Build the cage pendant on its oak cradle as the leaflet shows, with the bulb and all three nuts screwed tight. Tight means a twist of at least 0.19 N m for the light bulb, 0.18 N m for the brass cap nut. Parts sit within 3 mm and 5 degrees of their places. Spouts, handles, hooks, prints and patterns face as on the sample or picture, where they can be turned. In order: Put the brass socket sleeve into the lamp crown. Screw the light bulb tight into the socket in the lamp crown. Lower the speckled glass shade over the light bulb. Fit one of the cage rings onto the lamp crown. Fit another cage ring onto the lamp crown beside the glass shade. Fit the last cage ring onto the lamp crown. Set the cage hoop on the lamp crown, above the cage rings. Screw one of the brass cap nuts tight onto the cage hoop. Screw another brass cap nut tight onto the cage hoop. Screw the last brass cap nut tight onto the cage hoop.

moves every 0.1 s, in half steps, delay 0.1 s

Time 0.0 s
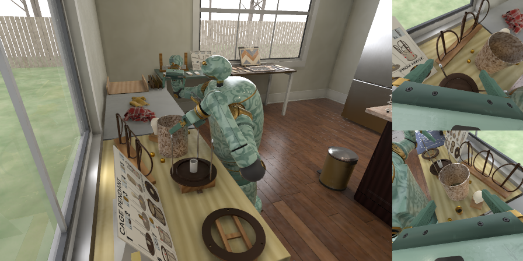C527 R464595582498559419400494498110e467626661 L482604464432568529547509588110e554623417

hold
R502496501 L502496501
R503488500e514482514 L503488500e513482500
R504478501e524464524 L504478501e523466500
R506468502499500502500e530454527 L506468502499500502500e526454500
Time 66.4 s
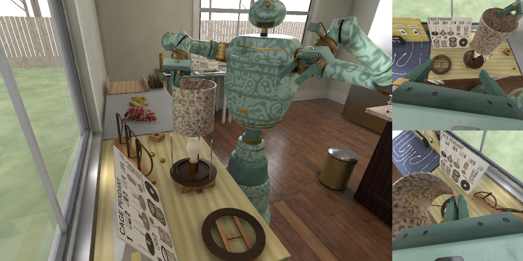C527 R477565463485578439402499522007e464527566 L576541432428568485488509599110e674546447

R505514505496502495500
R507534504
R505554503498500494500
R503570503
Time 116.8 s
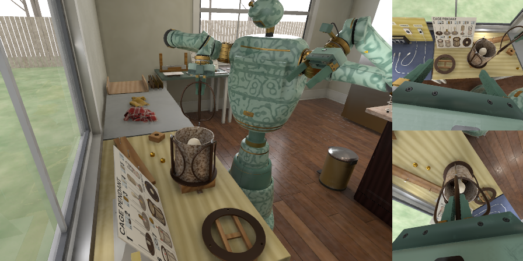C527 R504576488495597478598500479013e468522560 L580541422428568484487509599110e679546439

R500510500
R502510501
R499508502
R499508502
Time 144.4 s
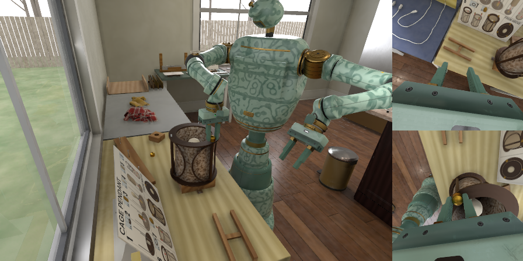C527 R517609446499600500404499471025e498546515 L578604400446578469449499586047e676550437

R499500502500610500500
R499500502500612500500
R501500502500610500500
R501500502500612500500
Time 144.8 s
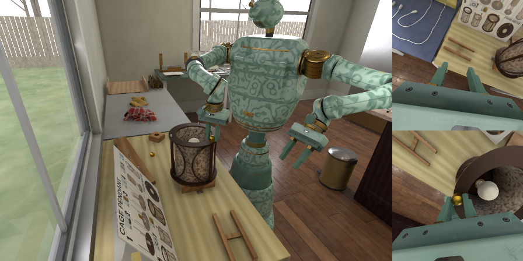C527 R517609446499600500413499549025e498549516 L578603400446578469449499586047e676550437

R501500502502612501500
R501500502500612500500e504520499
R499500502500612500500
R499500502500612500500
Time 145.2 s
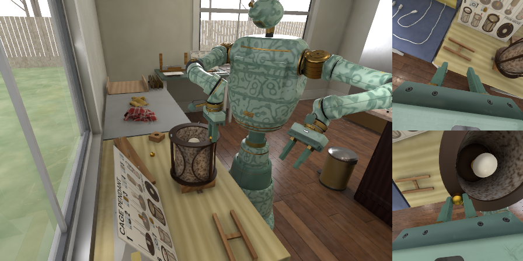C527 R517610446500600500476500597025e498553516 L578603400446578469449499586047e676550437

R499500502500612500500
R501500502500612500500e502504499
R501500502500612500500
R499500502501612498500e498496499
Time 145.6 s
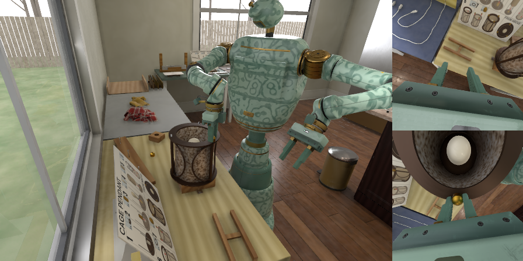C527 R517610446500600500554500584025e499555516 L578603400446578469449499586047e676550437

R499500502500612500500
R499500502500610500500
R499500502501606498500
R499500502500580500500
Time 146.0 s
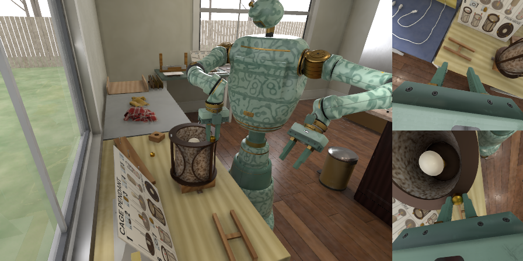C527 R517610446500600500598500518025e499556516 L578604400446578469449499586047e676550437

R499500502500548500510e506516500
R499500502500522500500
hold
hold
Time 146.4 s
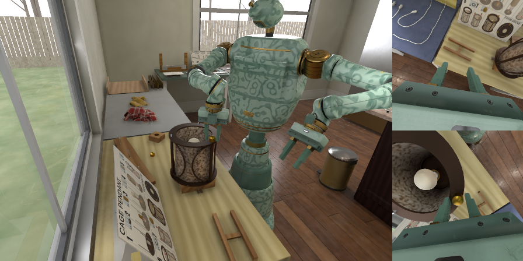C527 R517610446499600500597501477035e500559516 L578603400446578469449499586047e676550437

R502498501500492500500
R502498501500454500500
R502498501500412500500
R500500500500390500500
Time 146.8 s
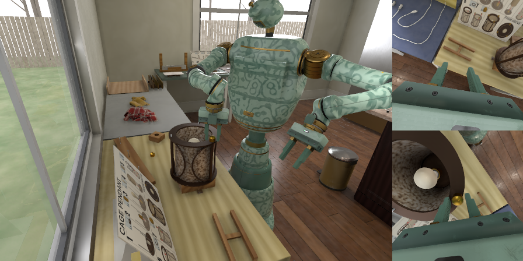C527 R517610446499600500599501489035e500558516 L578603400446578469449499586047e676550437

R499500502500388500500
R499498502500386500500
R500498500501386498500
R500498500500386500500
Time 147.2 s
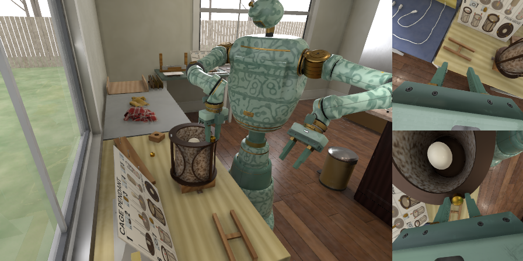C527 R517610446499600500576500565035e499554516 L578603400446578469449499586047e676550437

R502498501500388500500
R501498502500388500500
R500498500500388500500e501490498
R500500500500388500500
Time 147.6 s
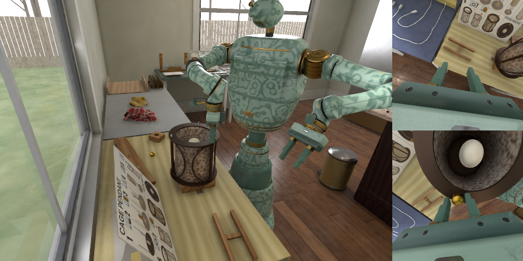C527 R517610446500600501504499600035e498550516 L578603400446578469449499586047e676550437

R502500501500386500500
R499498502500386500500
R499498502500386500500
R500498500500386500500
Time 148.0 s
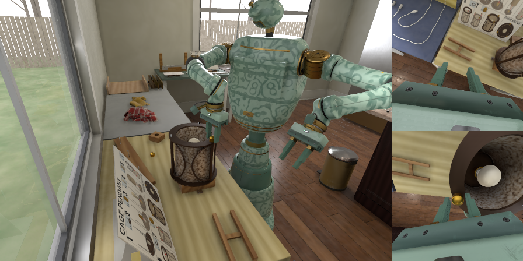C527 R517610446499600501429499570035e498547515 L578603400446578469449499586047e676550437

R502500501500388500500
R500500500500386500500
R499498502501386498500
R499498502501386498500
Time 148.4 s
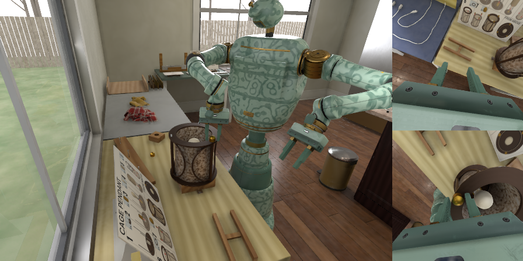C527 R517610446499600501400499495035e499544515 L578603400446578469449499586047e676550437

R500498500500388500500
R500500500498386499500
R500500500500386500500
R499498502500388500500
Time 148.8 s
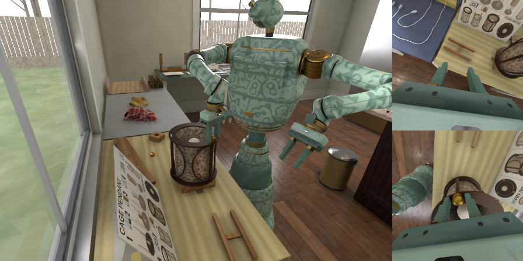C527 R517610446499600500436499423035e499541515 L578603400446578469449499586047e676550437

R500498500500386500500e500498500
R499500502500386500500
R499500502500386500500
R500498500500386500500
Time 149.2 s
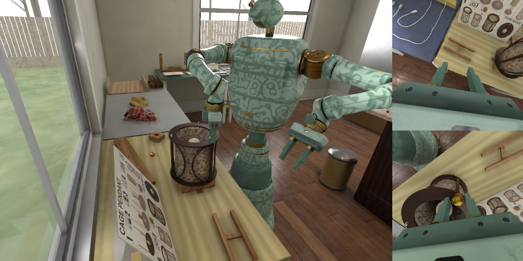C527 R517610446499600500513500401035e499540515 L578604400446578469449499586047e676550437

R502498501500388500500
R502498501500386500500
R501500502502394501500
R499500502502432501500
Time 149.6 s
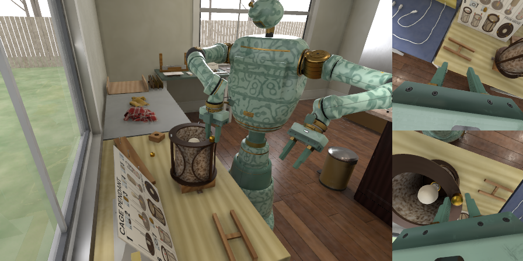C527 R517610446500600500582500443035e499538515 L578603400446578469449499586047e676550437

hold
R500498500
R502498501500500500465
hold
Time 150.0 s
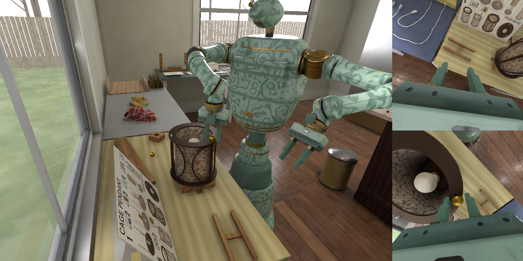C527 R517610446499600501595501469035e500538514 L578603400446578469449499586047e676550437

hold
hold
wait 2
R502500501500546500500
R502500501500594500500
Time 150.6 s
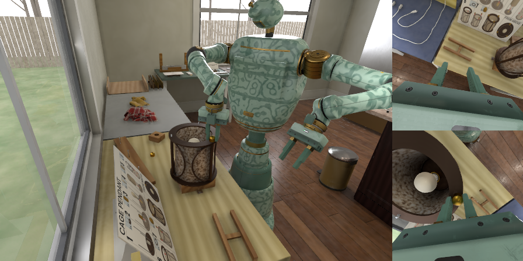C527 R517610446499600501594501466025e500538514 L578603400446578469449499586047e676550437

R502500501498614499500
R499500502500614500500
R501500502500614500500e495514503
R501500502500616500500
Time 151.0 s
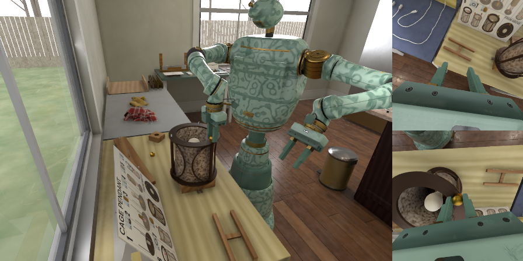C527 R517610446500600500540501409025e499539514 L578603400446578469449499586047e676550437

R502500501500614500500
R502500501500614500500
R502500501500614500500
R501500502500616500500
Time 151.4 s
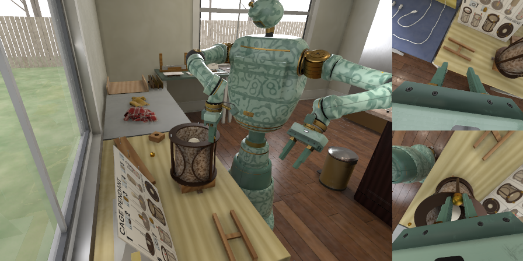C527 R517610446500600500459500409025e499541515 L578603400446578469449500586047e676550437

R501500502500614500500
R502500501500614500500
R502500501500614500500e500518500
R502500501500614500500
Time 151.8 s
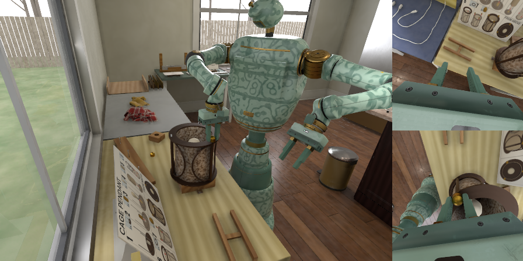C527 R517610446499600500405499468025e498543515 L578603400446578469449499586047e676550437

R502500501500616500500
R502500501500616500500
R502500501502614501500
R502500501502616501500
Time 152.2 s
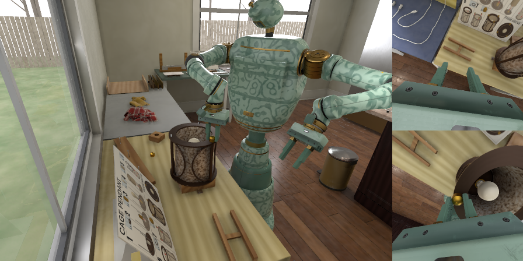C527 R517610446499600500413499549025e498546515 L578603400446578469449500586047e676550437

R502500501500614500500
R502500501500616500500
R502500501500616500500e505524497
R502500501500614500500
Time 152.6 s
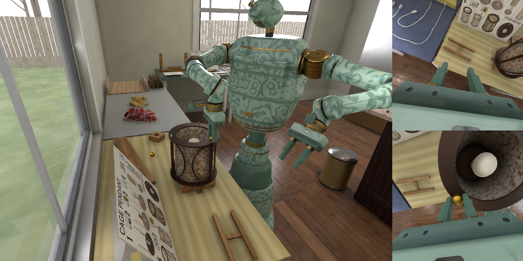C527 R517610446499600500478500598025e498548516 L578603400446578469449499586047e676550437

R502500501500614500500
R502500501501616498500
R502500501501616498500
R502500501500614500500
